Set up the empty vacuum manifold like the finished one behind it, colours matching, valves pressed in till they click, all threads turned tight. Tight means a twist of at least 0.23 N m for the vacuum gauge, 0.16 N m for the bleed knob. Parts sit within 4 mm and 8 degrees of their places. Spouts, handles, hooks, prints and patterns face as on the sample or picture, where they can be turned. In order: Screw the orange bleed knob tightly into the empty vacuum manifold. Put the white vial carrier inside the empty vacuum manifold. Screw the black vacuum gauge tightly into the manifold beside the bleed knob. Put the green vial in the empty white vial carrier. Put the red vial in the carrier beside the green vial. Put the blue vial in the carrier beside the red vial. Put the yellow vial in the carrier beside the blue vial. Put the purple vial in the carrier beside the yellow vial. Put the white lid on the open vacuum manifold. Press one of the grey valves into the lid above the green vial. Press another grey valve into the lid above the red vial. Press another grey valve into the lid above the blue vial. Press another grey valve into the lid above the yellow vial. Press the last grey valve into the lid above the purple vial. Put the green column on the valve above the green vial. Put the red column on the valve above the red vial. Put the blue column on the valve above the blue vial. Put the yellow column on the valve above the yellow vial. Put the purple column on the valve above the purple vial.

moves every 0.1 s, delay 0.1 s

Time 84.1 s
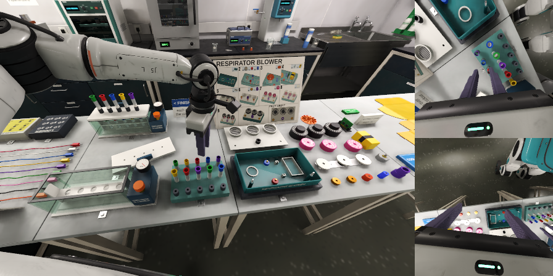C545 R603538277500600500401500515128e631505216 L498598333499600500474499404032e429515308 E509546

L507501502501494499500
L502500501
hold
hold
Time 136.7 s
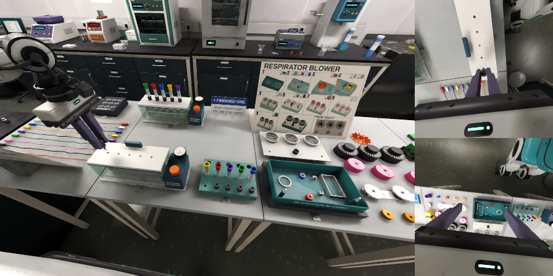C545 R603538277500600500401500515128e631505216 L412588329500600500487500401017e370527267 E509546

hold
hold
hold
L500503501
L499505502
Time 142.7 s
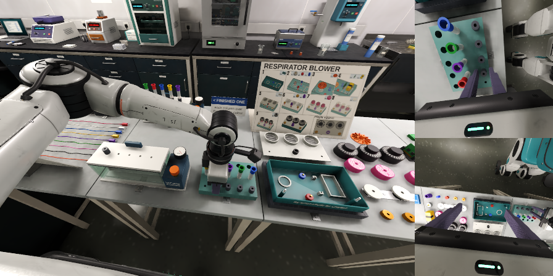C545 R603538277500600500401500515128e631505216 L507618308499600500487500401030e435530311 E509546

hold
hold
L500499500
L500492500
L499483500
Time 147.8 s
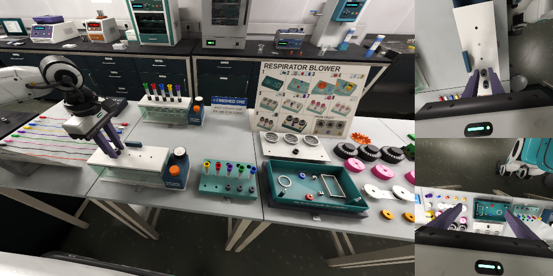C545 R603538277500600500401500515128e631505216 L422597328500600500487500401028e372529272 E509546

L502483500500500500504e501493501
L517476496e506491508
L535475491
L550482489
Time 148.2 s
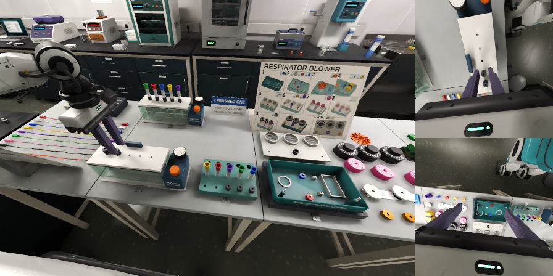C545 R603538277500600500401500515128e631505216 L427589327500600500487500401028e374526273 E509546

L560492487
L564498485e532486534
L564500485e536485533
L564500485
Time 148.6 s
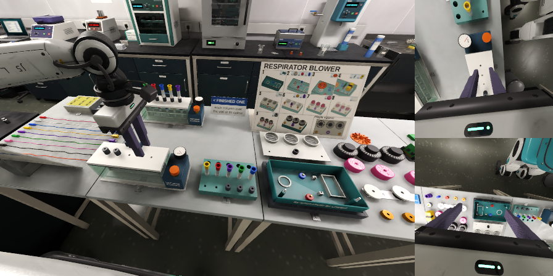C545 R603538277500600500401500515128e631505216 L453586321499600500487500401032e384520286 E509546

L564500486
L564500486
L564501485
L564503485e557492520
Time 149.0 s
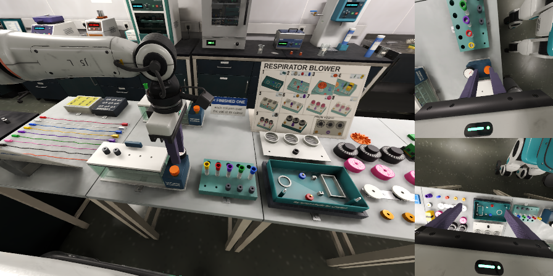C545 R603538277500600500401500515128e631505216 L481585315499600500487500401032e405515300 E509546

L563507486
L559518487
L553530489
L538542492
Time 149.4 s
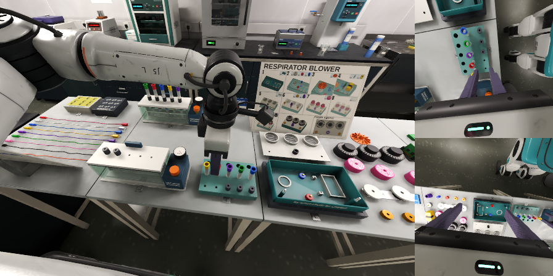C545 R603538277500600500401500515128e631505216 L508591309499600500487499401032e431515308 E509546

L522548496
L510540499
L503526500
L500513501
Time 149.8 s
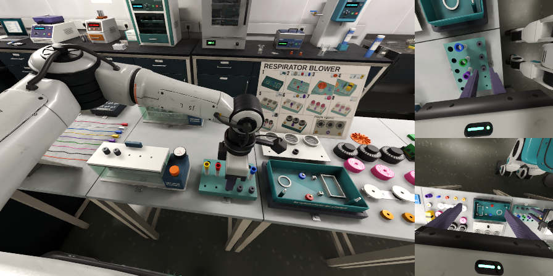C545 R603538277500600500401500515128e631505216 L517609307499600500487500401032e444524310 E509546

hold
hold
hold
L500506500
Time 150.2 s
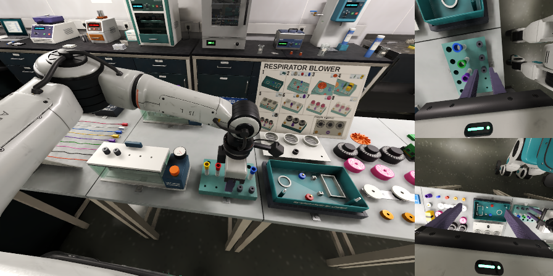C545 R603538277500600500401500515128e631505216 L517611307500600500487500401032e444526310 E509546

L500513500
L500516500
L499515500500500500478
L499509499
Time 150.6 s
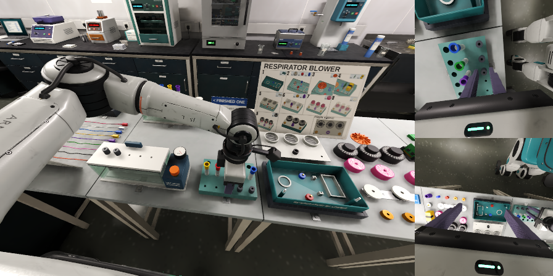C545 R603538277500600500401500515128e631505216 L517616307499600500487500401032e445529311 E509546

L500503500
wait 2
L500500500
L500499500
L500493500
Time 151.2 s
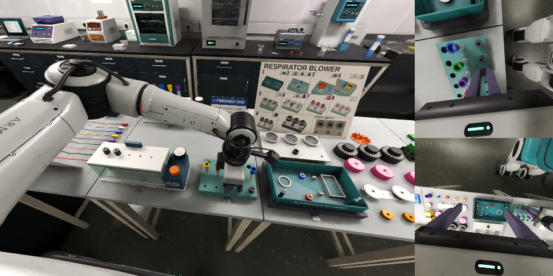C545 R603538277500600500401500515128e631505216 L517618307500600500487500401017e445530311 E509546

L499484500
L497469501e495478498
L491457502e488473497
L477456506
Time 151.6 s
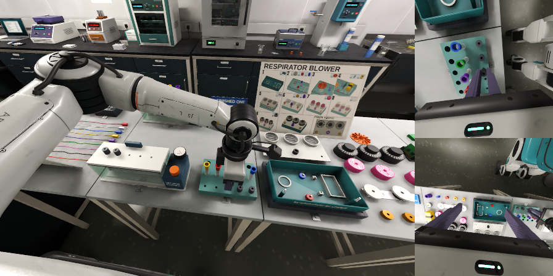C545 R603538277500600500401500515128e631505216 L516610307500600500487500401017e443525310 E509546

L462461509
L452469511
L447477512
L444483514
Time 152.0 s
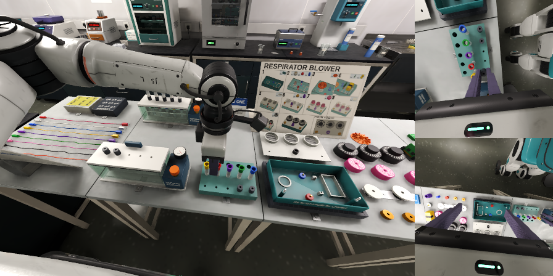C545 R603538277500600500401500515128e631505216 L502593311500600500487500401017e427516308 E509546

L442487514
L442490514e451500478
L442492514e454501475
L442494514
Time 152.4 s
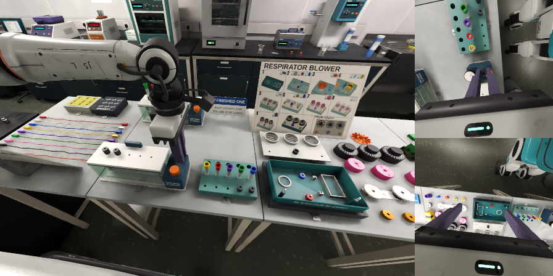C545 R603538277500600500401500515128e631505216 L477586316501600500487500401017e403516299 E509546

L442495514
L442496515
L443498514
L447504513
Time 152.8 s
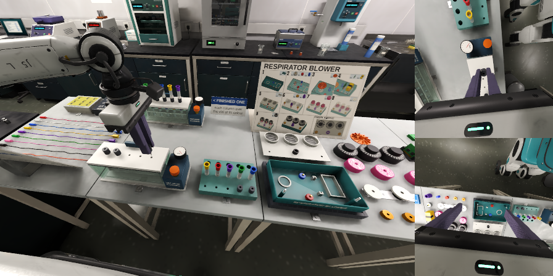C545 R603538277500600500401500515128e631505216 L451584322500600500487500401017e385520286 E509546

L455510511
L473514507
L489515503e496503495
L498509501e499498498
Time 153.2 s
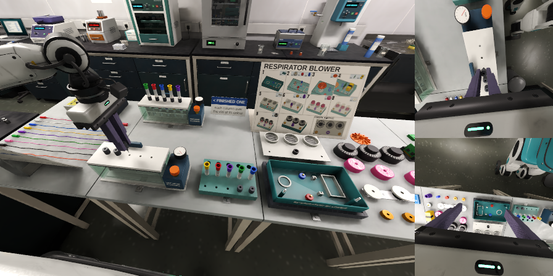C545 R603538277500600500401500515128e631505216 L432588327500600500487500401017e376525277 E509546

Le500499500
hold
hold
L500504500
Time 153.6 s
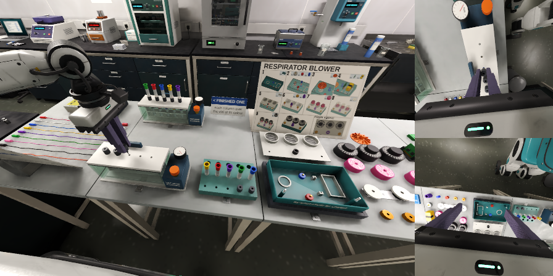C545 R603538277500600500401500515128e631505216 L431590327500600500487500401017e376525277 E509546

L500507500
L500511500
L500513500
L500514500
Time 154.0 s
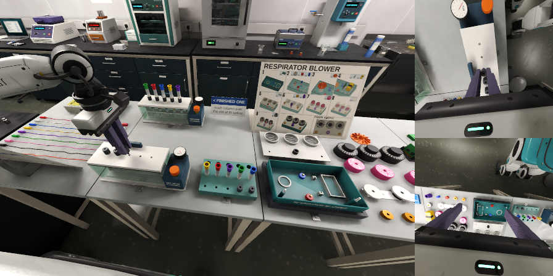C545 R603538277500600500401500515128e631505216 L431593327500600500487500401017e376525277 E509546

L500513500
L500512500
L500514500
L500519500
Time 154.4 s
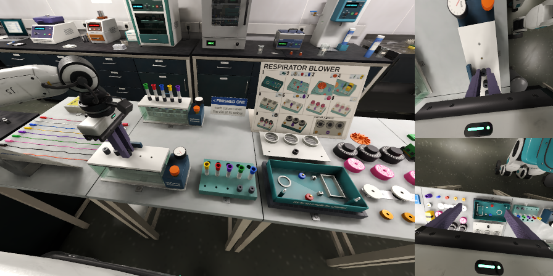C545 R603538277500600500401500515128e631505216 L431597328500600501487501401017e376527277 E509546

L499522499
L499523499
hold
hold
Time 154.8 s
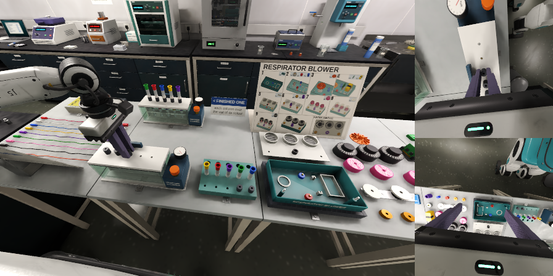C544 R603538277500600501401500515128e631505217 L431597328499600501487501401017e375527278 E509546

L500512500
L500504500499500500511
L500502500
hold
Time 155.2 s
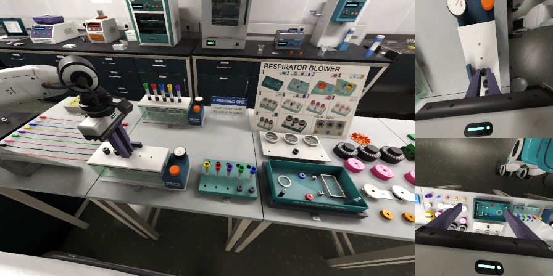C545 R603538277500600500401500515128e631505216 L431597327499600500487500401019e376527277 E509546

hold
L500498500
L500492500
L502484500500500500504
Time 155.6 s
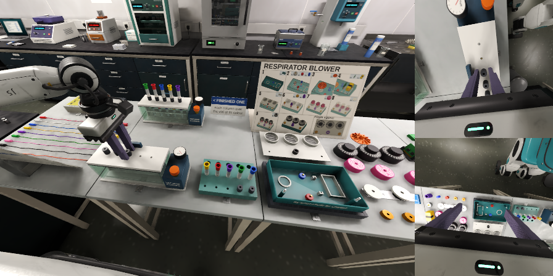C545 R603538277500600500401500515128e631505216 L431597327499600500487500401028e376527277 E509546

L511474497
L523468494e510483510
L539475492
L552487488
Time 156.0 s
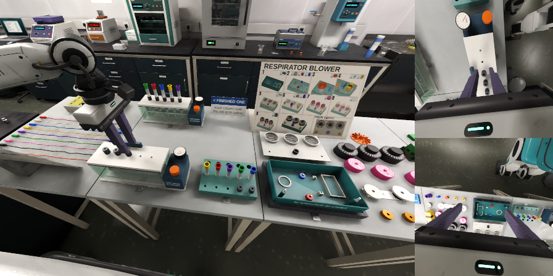C545 R603538277500600500401500515128e631505216 L438585326499600501488501401032e378523279 E509546

L558496487
L559500487
L559502486e540487528
L559502486
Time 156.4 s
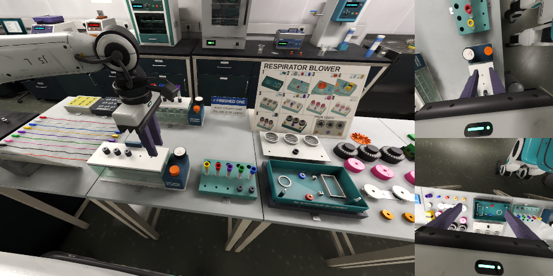C545 R603538277500600500401500515128e631505216 L464584320499600500487500401032e392517292 E509546

L558502487
L559502486
L559502486
L559503487
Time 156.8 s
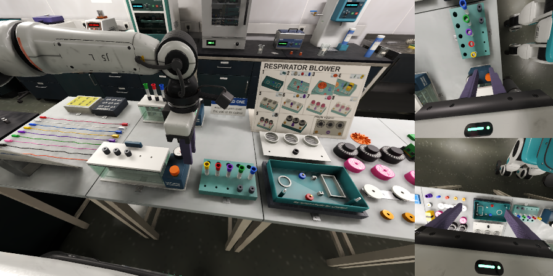C545 R603538277500600500401500515128e631505216 L490584314498600500487500401032e413513303 E509546

L558507487e554498509
L556513487e554501505
L551524489
L544534491
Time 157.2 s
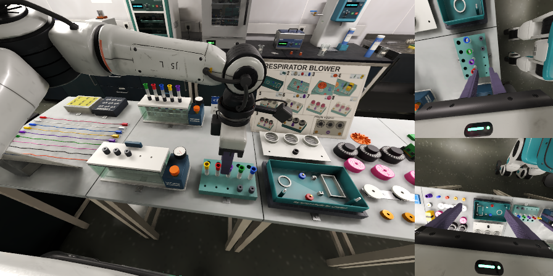C545 R603538277500600500401500515128e631505216 L515589308498600500487500401032e438513308 E509546

L530543494
L516545497
L506536499
L502522500
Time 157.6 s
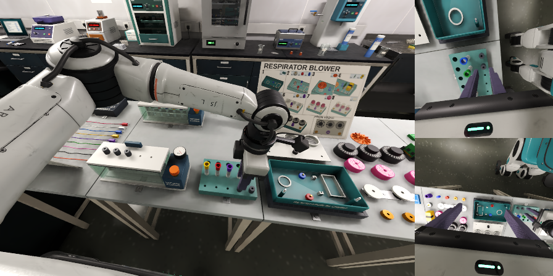C545 R603538277500600500401500515128e631505216 L527607306498600500487500401032e454522309 E509546

L500510501
hold
hold
hold
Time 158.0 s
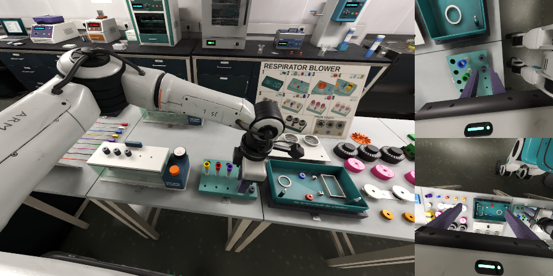C545 R603538277500600500401500515128e631505216 L527610306499600500487500401032e455525309 E509546

L500507500
L500514500
L499517500
L500515501500500500478
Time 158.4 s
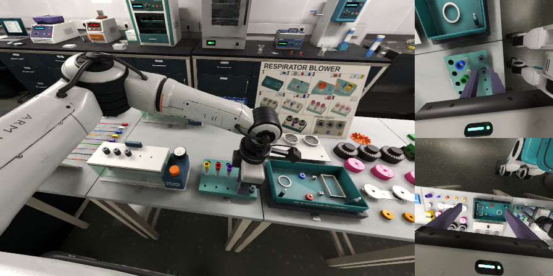C545 R603538277500600500401500515128e631505216 L527614306499600500487500401032e455527309 E509546

L500509500
hold
L500500500
hold
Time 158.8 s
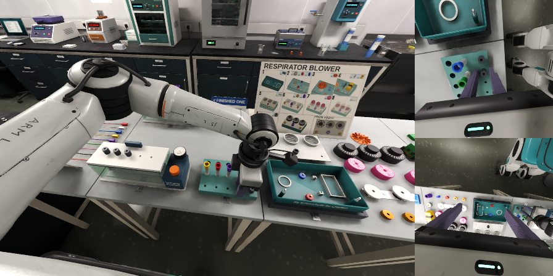C545 R603538277500600500401500515128e631505216 L527618306499600500487500401021e455529309 E509546

hold
L500499500
L500493500
L499484500
L495471501
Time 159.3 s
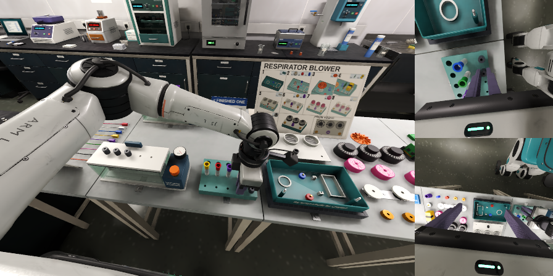C545 R603538277500600500401500515128e631505216 L527616306499600500487500401017e455528309 E509546

L489460503
L475459506
L460464509
L451472512e449481497
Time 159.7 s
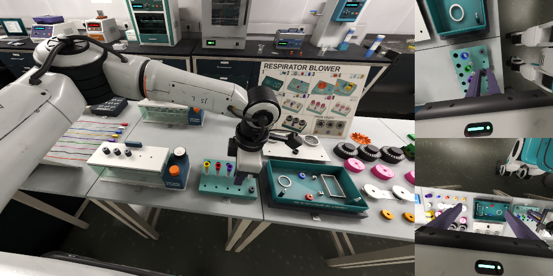C545 R603538277500600500401500515128e631505216 L521601307499600501487501401017e447520309 E509546

L446478513
L444483513
L444487514
L443489514
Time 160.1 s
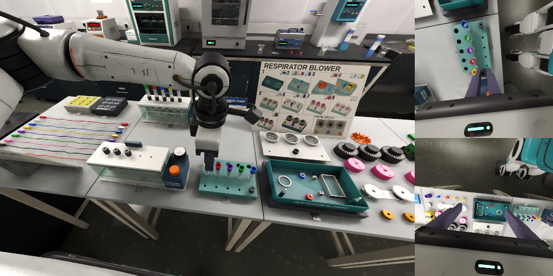C545 R603538277500600500401500515128e631505216 L498590313500600501487501401017e424514307 E509546

L443490514
L443492514e452502477
L443493514e454503474
L442494514e457506472
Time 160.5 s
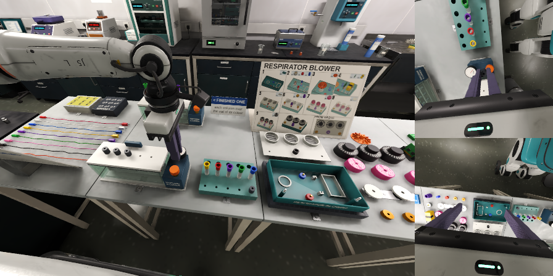C545 R603538277500600500401500515128e631505216 L473586318500600500487500401017e401515298 E509546

L443497514e462509472
L448503513e469509474
L456508511
L473512507
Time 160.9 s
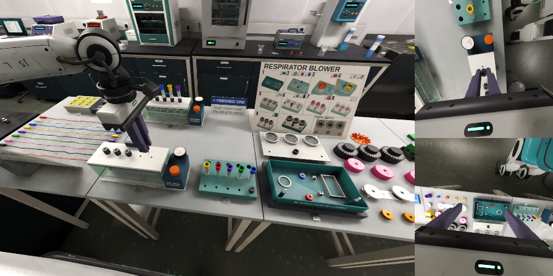C545 R603538277500600500401500515128e631505216 L449585324500600500487500401017e384519285 E509546

L490514503
L499509500
hold
L500500500
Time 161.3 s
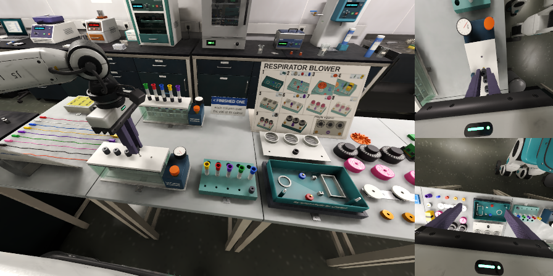C545 R603538277500600500401500515128e631505216 L441590326499600500487500401017e381522282 E509546

hold
hold
L500503500
L500506501
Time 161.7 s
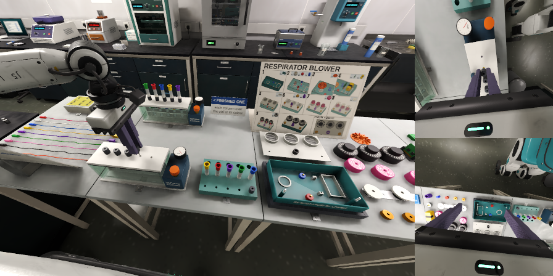C545 R603538277500600500401500515128e631505216 L441590326499600500487500401017e381522282 E509546

L500511501
L500514501
L500514500
L500513500
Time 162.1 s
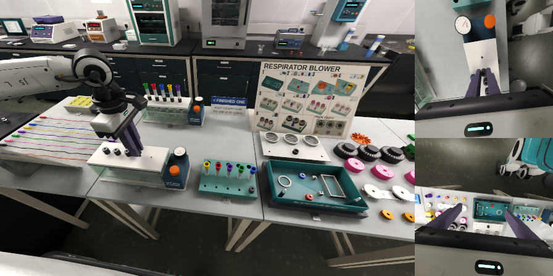C545 R603538277500600500401500515128e631505216 L441594326499600500487500401017e381523283 E509546

L500518500
L500514501
L500516501
L500520501
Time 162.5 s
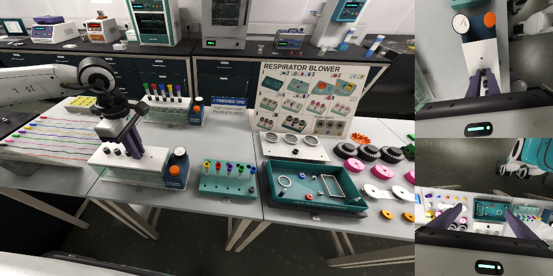C545 R603538277500600500401500515128e631505217 L441597327499600501487500401017e381525283 E509546

L500521500
hold
hold
L500511501
L500503501499500499511
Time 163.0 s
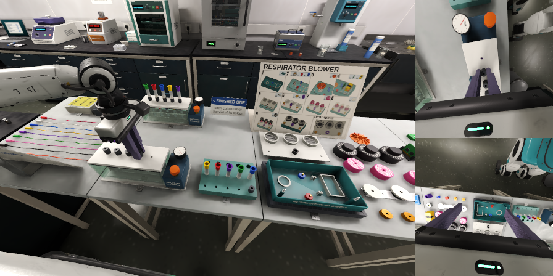C544 R603538277500600501401500515128e631505217 L441597327499600501487501401017e380525284 E509546

L500501501
hold
L500501501501500500500
L500498500
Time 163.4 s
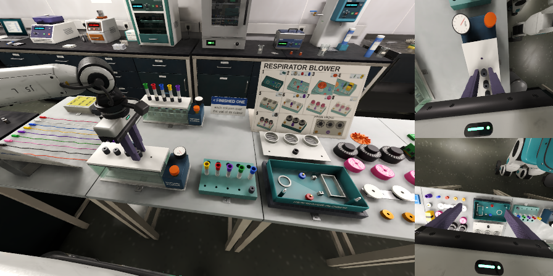C545 R603538277500600500401500515128e631505216 L441597326499600500487500401028e380525283 E509546

L500492500
L502484500500500500504
L511474498
L523468495e513482510
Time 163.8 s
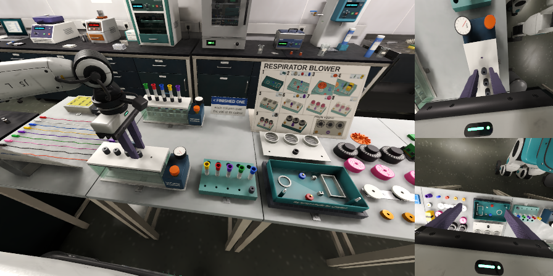C545 R603538277500600500401500515128e631505216 L442592326499600500487500401032e381524282 E509546

L539475491e522480518
L552486488
L558495487
L559500486
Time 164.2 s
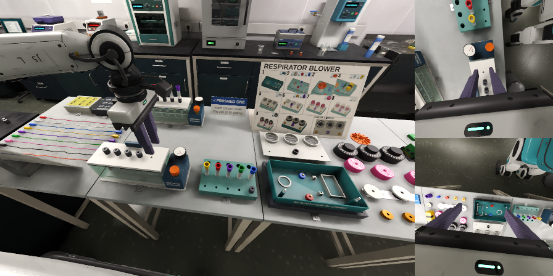C545 R603538277500600500401500515128e631505216 L461583322499600500487500401032e390516290 E509546

L559502486e546490525
L559503486e549492522
L558502486e551493518
L559502486e551494514
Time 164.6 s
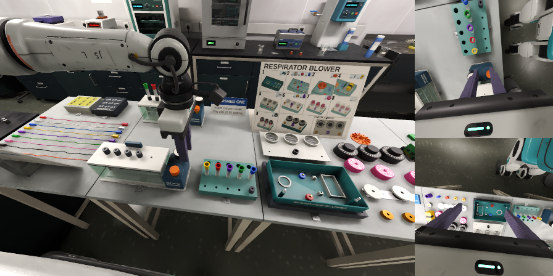C545 R603538277500600500401500515128e631505216 L487584316499600500487500401032e411512302 E509546

L559502487
L559504487
L558507487
L556512487
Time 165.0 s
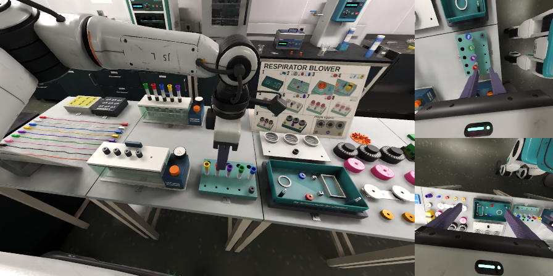C545 R603538277500600500401500515128e631505216 L513585310499600500487500401032e436511307 E509546

L551524488
L544535490
L530543494
L516545498
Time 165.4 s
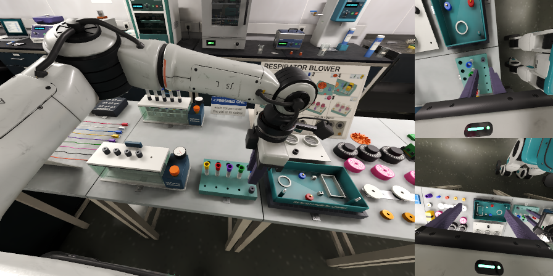C545 R603538277500600500401500515128e631505216 L534597305498600500487500401032e459517307 E509546

L506536500
L502523500
L500510501
L499503501
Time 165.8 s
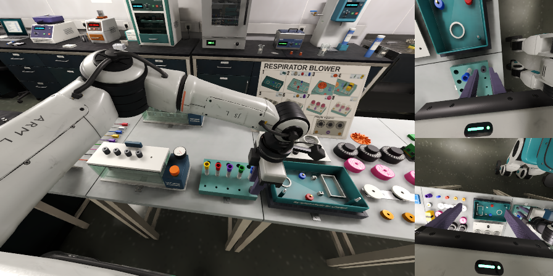C545 R603538277500600500401500515128e631505216 L537610304499600500487500401032e464525306 E509546

hold
hold
L500507500
L500514500
